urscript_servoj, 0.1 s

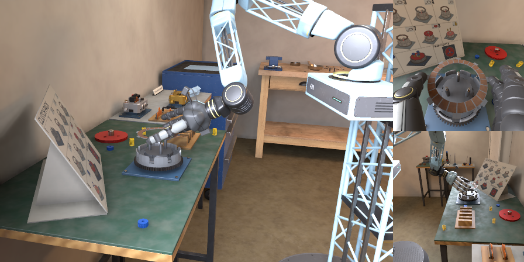R joints 34 65 46 137 22 -84 53, 692 12 977, 85 -23 -47, -26 -96 -2, 143, tips 0 -86 176, 30 100 175, 0 80 179, -30 95 176. Torso joints 629. Base. Camera 664 1191 1353, -7 -95 -30, -100 6 3
servoj([0.5853, 1.1295, 0.8039, 2.3895, 0.3772, -1.4652, 0.9280])
rq_move(16)
set_thumb([0.000, -0.086, 0.176])
set_index([0.030, 0.100, 0.175])
set_middle([0.000, 0.080, 0.179])
set_ring([-0.030, 0.095, 0.176])
set_torso([0.629])
set_base([0.000, 0.000, 0.0000])

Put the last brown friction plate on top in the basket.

servoj([0.5848, 1.1309, 0.8026, 2.3898, 0.3776, -1.4661, 0.9270])
rq_move(41)
set_thumb([0.000, -0.069, 0.181])
set_index([0.030, 0.099, 0.175])
set_middle([0.000, 0.055, 0.183])
set_base([0.000, 0.000, 0.0003])
